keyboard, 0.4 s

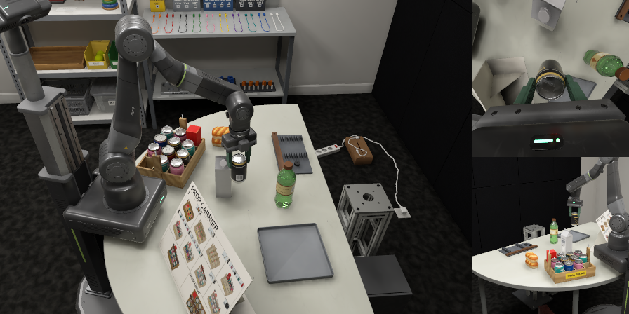R 25 898 1019, 1 100 0, 89 0 45, 57. Base. Camera 1184, 1 65 76, 100 -2 0

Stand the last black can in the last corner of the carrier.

> a96 r18 w57 x10
